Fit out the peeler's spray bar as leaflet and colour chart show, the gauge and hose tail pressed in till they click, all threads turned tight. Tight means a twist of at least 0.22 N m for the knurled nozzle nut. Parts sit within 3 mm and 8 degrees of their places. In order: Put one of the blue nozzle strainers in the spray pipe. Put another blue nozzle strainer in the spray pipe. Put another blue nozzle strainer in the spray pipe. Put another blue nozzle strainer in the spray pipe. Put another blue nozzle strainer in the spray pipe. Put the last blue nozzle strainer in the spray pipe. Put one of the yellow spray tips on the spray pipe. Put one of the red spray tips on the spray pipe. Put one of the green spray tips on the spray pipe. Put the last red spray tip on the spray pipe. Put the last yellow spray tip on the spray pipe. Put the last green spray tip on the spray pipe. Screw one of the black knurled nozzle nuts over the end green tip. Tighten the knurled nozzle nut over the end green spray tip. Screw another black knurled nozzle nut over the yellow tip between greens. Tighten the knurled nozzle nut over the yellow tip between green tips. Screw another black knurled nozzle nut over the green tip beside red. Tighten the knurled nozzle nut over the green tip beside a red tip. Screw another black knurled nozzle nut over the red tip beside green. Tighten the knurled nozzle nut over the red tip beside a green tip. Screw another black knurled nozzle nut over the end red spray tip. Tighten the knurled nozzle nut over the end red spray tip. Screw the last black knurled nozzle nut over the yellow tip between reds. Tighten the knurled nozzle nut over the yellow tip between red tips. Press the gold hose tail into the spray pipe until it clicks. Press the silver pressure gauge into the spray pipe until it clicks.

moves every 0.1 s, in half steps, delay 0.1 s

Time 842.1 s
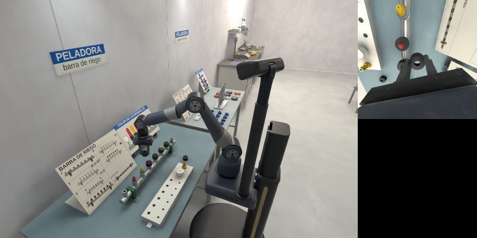C528 R446697498500600501400500496036e523605492

R481476396498390500500
R479476394500388502500
R479474394500390502500
R480476398500394500500
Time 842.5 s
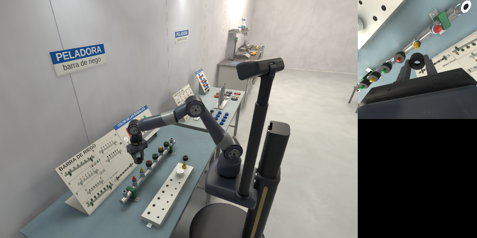C528 R441692476500600501434501424036e521606483

R483482405500400500500
R487500429498424501500
R493520455498450501500
R497528479500474500500
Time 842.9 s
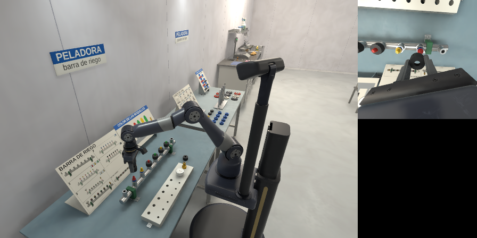C528 R437690458500600500493500400036e517610474

R502526492500490500500
R502516500
R501508502
R501504502
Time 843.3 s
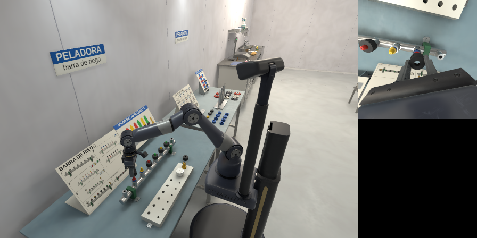C528 R436695456500600500502500400036e515612472

hold
hold
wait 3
R503498503
hold
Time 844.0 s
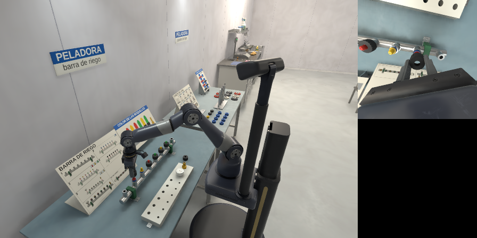C528 R436696456500600500502500400036e515612473

hold
hold
R501512502
R500526502
R500532500
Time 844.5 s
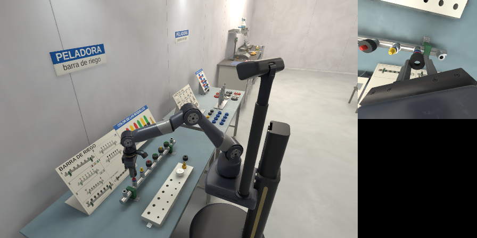C528 R436698456500600500501500400036e514613473

R502532500
R502528500
R502524500
R504518501
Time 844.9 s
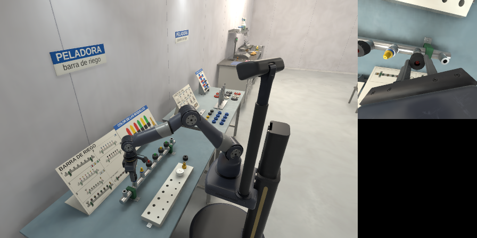C528 R436704456500600500502500400036e513615472

R504512501
hold
hold
R503498503500550500500
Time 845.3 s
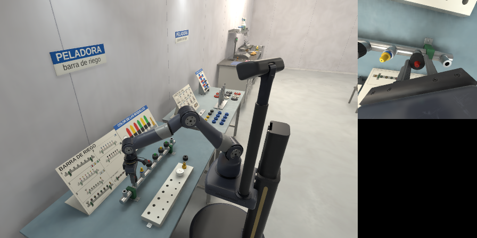C528 R436707456500600500502500400036e512615472

R503498503498598500500
R503498503498618500500
R503498503498620500500
R503498503498618500500
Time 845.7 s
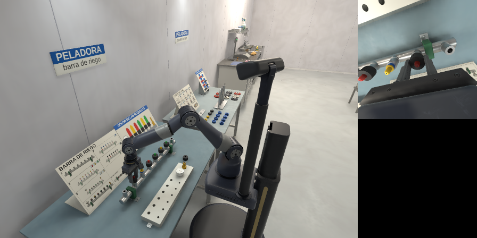C528 R436707456500600500438500422036e512615472

R503498503498616500500
R503498503498620500500
R503498503498620500500
R503498503498620500500
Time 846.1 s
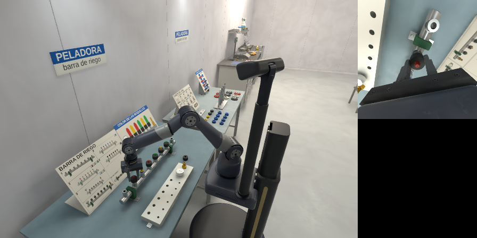C528 R436707456500600501400500499036e512615472

R503498503498618500500
R503498503498620500500
R503498503498620500500
R504498501498620500500
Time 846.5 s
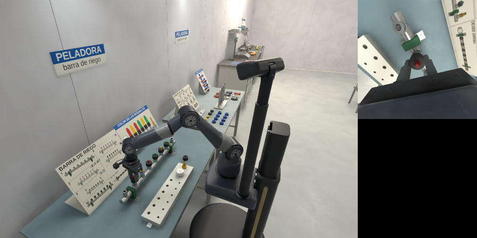C528 R436707456500600500427500568036e512615472

R504498501498618500500
R504498501498618500500
R504498501498618500500
R504498501498616500500
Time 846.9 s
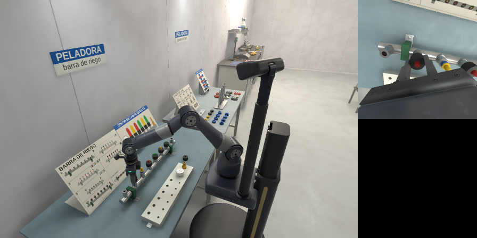C528 R436707456500600501508499600036e513615472

R504498501498620501500
R504498501498620501500
R504498501498620501500
R502498500498620501500
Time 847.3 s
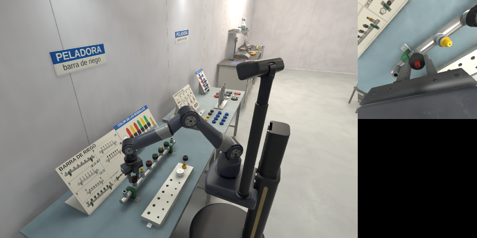C528 R436707456500600501581499558036e512615472

R502498500498618501500
R501498502498618501500
R501498502498618501500
R501498502498616501500
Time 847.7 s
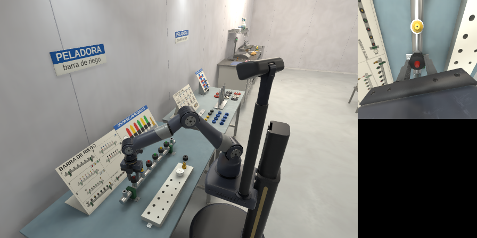C528 R436707456501600501593500463036e512616472

R501498502498614501500
R501498502500584500500
R503498503500552500510
R503498503500524500508
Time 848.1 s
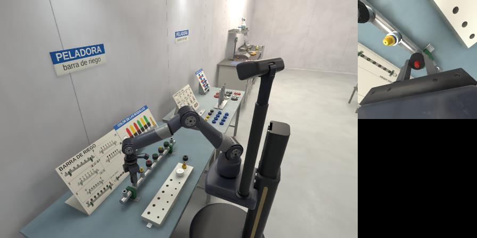C528 R436707456500600500550500413036e512616472

R504498501500508500500
hold
hold
hold
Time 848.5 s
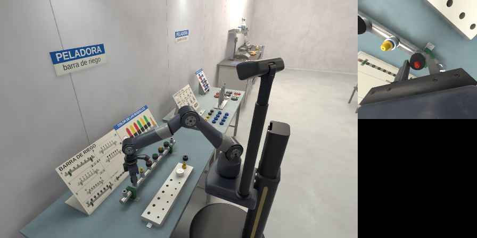C528 R436707456500600500540500408044e512615472

R502498500500450500500
R502498500500400500500
R501498502500382500500
R501498502500380502500
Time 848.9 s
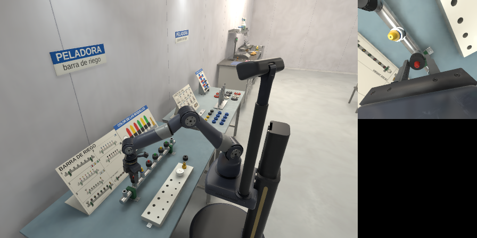C528 R436707456500600500584500446044e512616472

R502498500500382502500
R504498501502380500500
R504498501502380500500
R502498500500380500500
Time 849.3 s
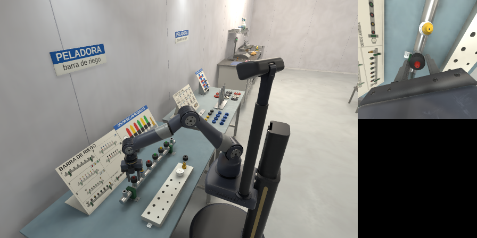C528 R436707456500600500598500521044e512616472

R502498500500382500500
R501498502500380500500
R502498500500380502500
R502498500500380502500
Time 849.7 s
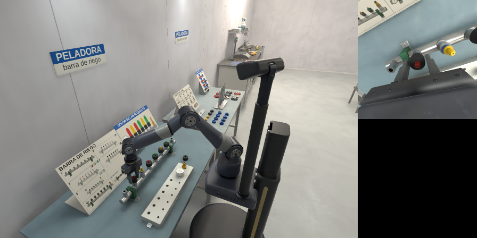C528 R436707456500600500545500589044e512616472

R504498501502378500500
R503498503502380500500
R502498500500382500500
R502498500500382502500
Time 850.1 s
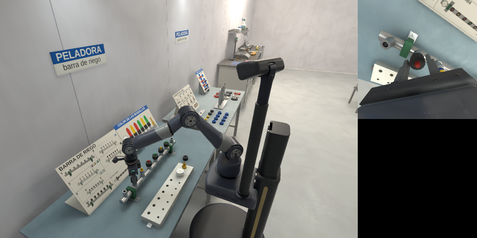C528 R436707456500600500458500591044e512616472

R502498500501380502500
R501498502502378500500
R502498500502380500500
R502498500500388500500
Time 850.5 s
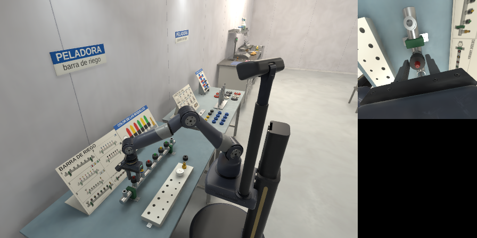C528 R436707456500600500403500524044e512616472

R504498501500414500500
R501498502500448502484
R502498500500476502500
hold
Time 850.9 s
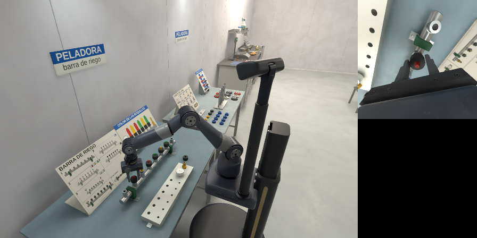C528 R436707456500600500405500469037e512615472

hold
R502498500500508500500
R502498500500550500500
R502498500500594500500
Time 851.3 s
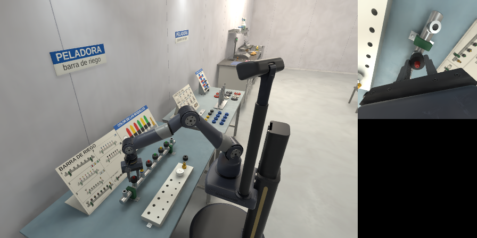C528 R436707456500600500403500475036e512615472

R502498500498614500500
R502498500498620500500
R502498500498622500500
R502498500499620498500
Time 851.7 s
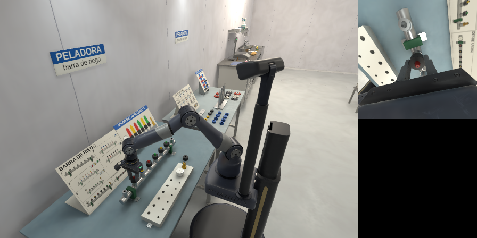C528 R436707456499600501424499565036e513615472

R502498500498620500500
R502498500498620500500
R502498500496620499500
R502498500496618499500
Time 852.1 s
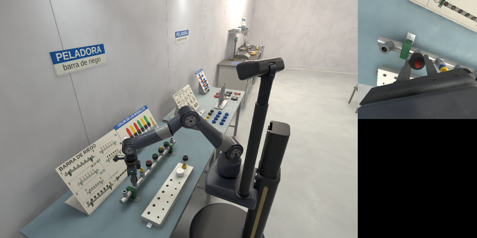C528 R436707456500600501492499600036e512616472

R502498500498620501500
R502498500498622501500
R502498500498620501500
R502498500498622501500
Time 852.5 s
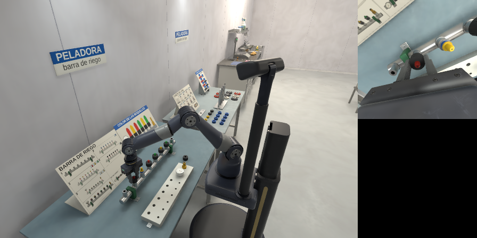C528 R436707456500600501572499569036e512616472

R502498500498622501490
R502498500498620501500
R501498502498620501500
R501498502500620502500
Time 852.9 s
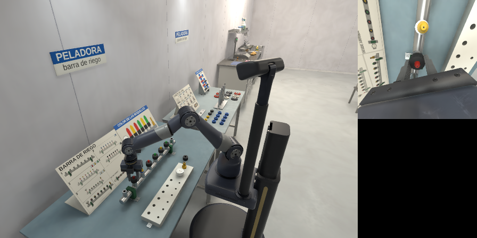C528 R436707456501600500599499486036e512616472

R501498502500620502500
R503498503500614500500
R504498501500584500500
R504498501500552500510
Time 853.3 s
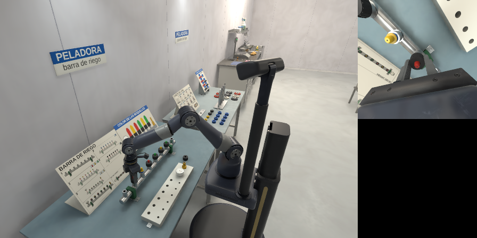C528 R436708456500600500550500413036e512616472

R504498501500524500508
R502498500500508500500
hold
hold
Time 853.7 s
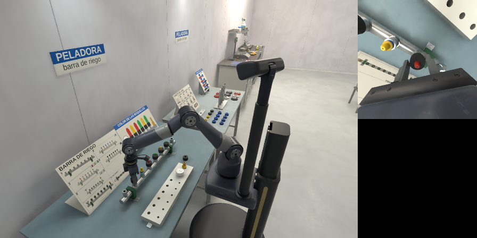C528 R436707456500600500540500408044e512616472

hold
R504498501500450500500
R503498503500400500500
R501498502500382502500
R502498500500380502500
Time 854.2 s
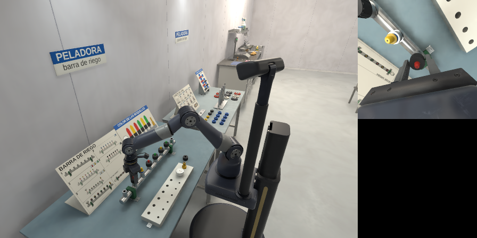C528 R436708456500600500570500428044e512616472

R502498500502380500500
R502498500502378500500
R502498500500380500500
R504498501500380502500
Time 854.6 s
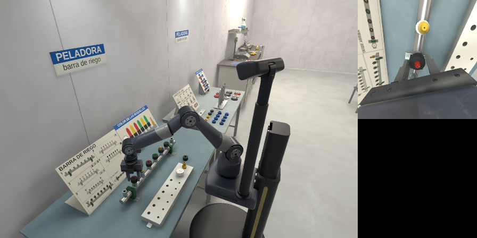C528 R436708456500600500599500510044e512616472

R502498500500380502500
R502498500502382500500
R501500502502382500500
R502498500500380500500
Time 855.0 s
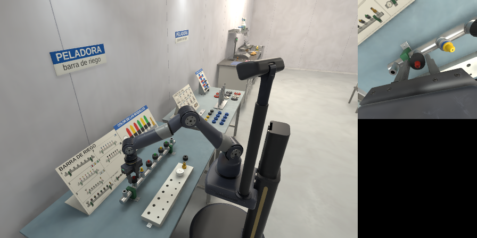C528 R436708456500600500554500584044e512616472

R504498501500380500500
R504498501502380500500
R501498502501380502500
R502498500500378500500
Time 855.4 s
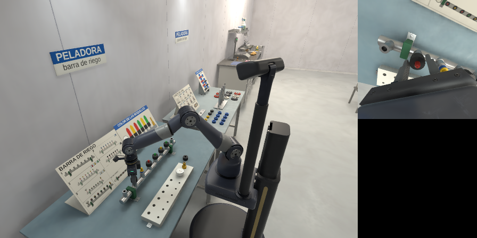C528 R436708456500600500469500595044e512616472

R502498500500380500500
R502498500502378500500
R501498502501378502500
R502498500500384502500
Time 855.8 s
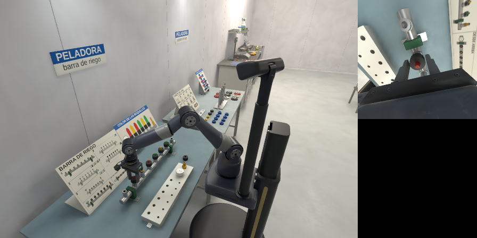C528 R436708456500600500406500535044e512616472

R504498501500414500500
R504498501500448500484
R502498500500476500500
R501498502
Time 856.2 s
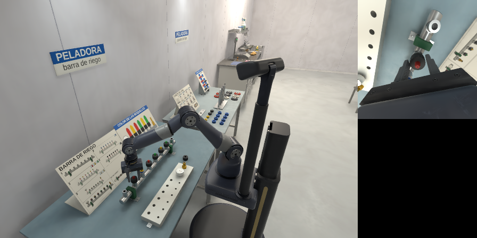C528 R436708456500600500404500471042e512616472

hold
R501498502500510500500
R501498502500550500500
R501498502500594500500
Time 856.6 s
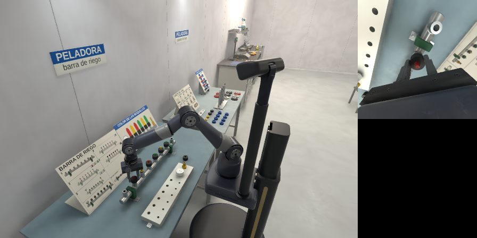C528 R436708456500600500404500470036e512616472

R501498502500616500500
R503498503500622500500
R503498503498620500500
R504498501498620500500
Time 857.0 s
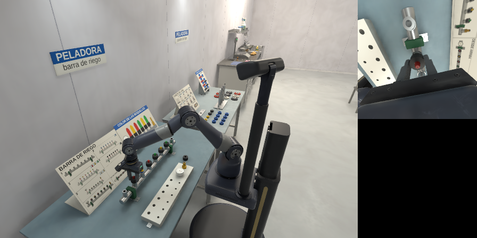C528 R436708456500600500411500546036e512615472

R504498501498622500500
R504498501498620500500
R504498501498620500500
R504498501496622499500
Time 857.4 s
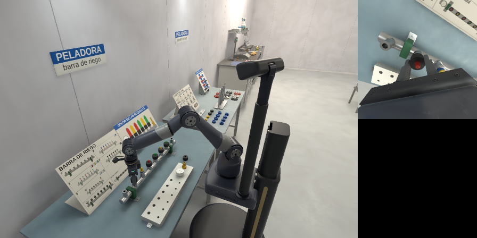C528 R436708456500600501480499598036e512615472

R504498501496620499500
R504498501496622499500
R504498501496622501500
R504498501498620501500
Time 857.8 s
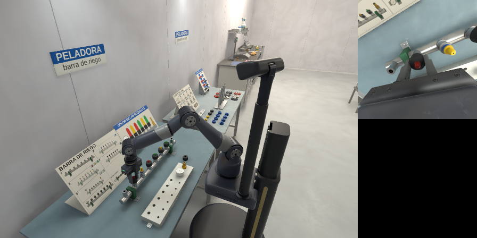C528 R436708456500600501573499569036e512616472

R502498500498622501500
R502498500498620501500
R502498500498620501500
R502498500498620501500
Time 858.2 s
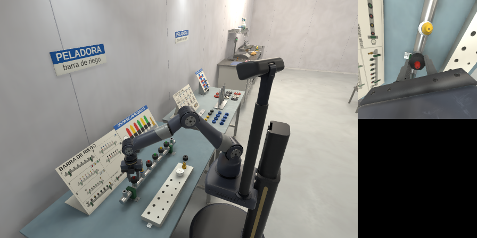C528 R436708456501600501599500486036e512616472

R502498500498620501500
R502498500498616500500
R502498500500586500500
R502498500500550500510
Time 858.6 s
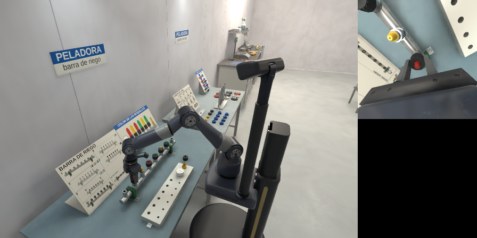C528 R436708456500600500561500420036e512616472

R502498500500524500508
hold
hold
hold
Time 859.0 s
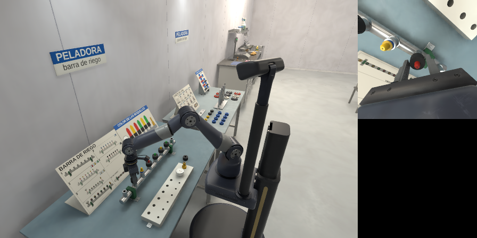C528 R436708456500600501540500409044e512616472

hold
R502498500500452500500
R502498500500402500500
R502498500500382500500
R503498503500382502500
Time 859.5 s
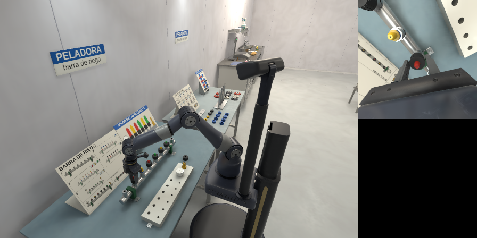C528 R436708456500600500577500437044e512616472

R503498503500382502500
R502498500500380500500
R502498500502382500500
R502498500502380500500
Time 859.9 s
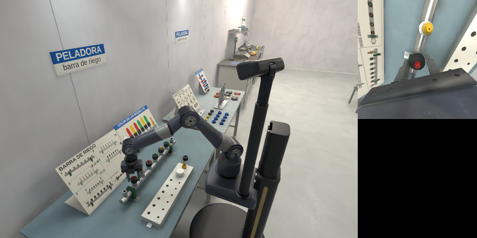C528 R436708456500600500595500531044e512616472

R502498500500380500500
R502500500500380500500
R503498503500380500500
R504498501500380502500
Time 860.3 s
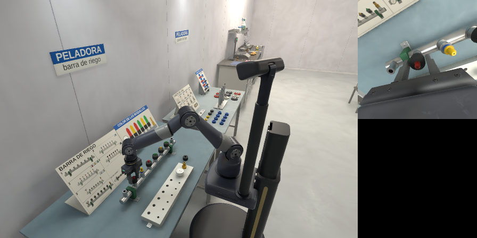C528 R436708456500600500546500589044e512616472

R502498500500380502500
R502498500502382500500
R501498502502380500500
R502498500502378500500
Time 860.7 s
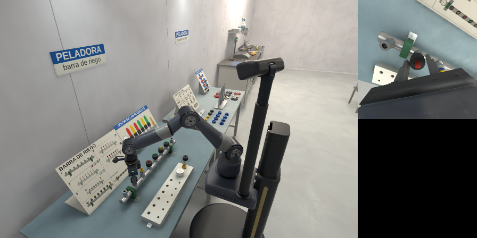C528 R436708456500600500460500592044e512616472

R502498500500382500500
R502498500500382500500
R501498502500382502500
R502498500501382502500
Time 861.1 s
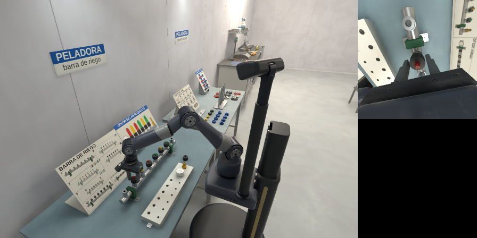C528 R436708456500600500401500514044e512616472

R504498501501382502500
R504498501500386500500
R501498502500414500500
R501498502500448500484
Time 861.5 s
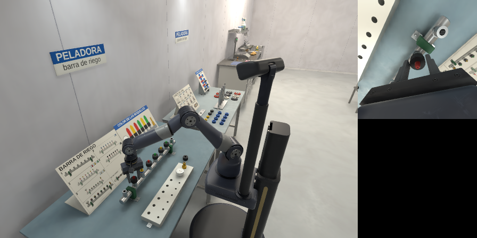C528 R436708456500600500417500445044e512616472

R502498500500476500500
hold
hold
R504498501500508502500
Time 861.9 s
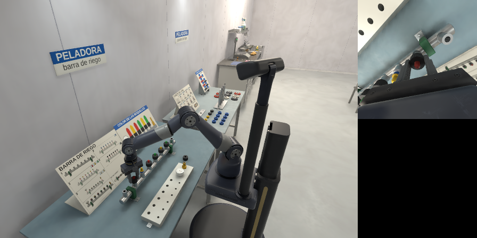C528 R436708456501600500427500432036e512616472

R504498501500550500500
R504498501500594500500
R502498500500614500500
R502498500498622500500
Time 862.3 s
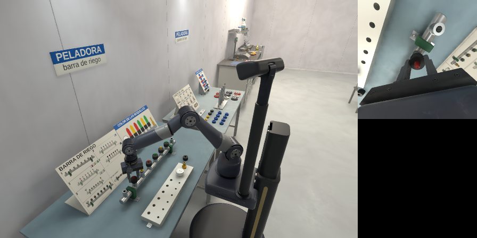C528 R436708456500600500401500483036e512616472

R502498500498622500500
R502498500498622500500
R502498500498620500500
R502498500498620500500
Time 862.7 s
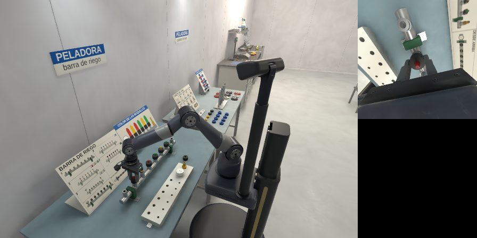C528 R436708456500600501418499558036e512616472

R502498500498622500500
R502498500498622500500
R502498500496620499500
R502498500496620501500
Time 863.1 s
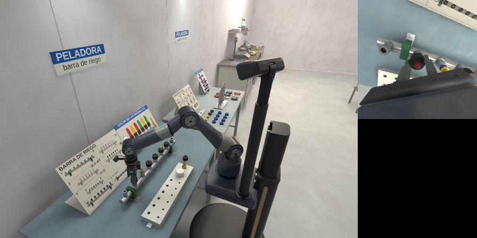C528 R436708456500600501495499600036e512616472

R502498500498620501500
R502498500498618501500
R502498500498620501500
R502498500498620501500
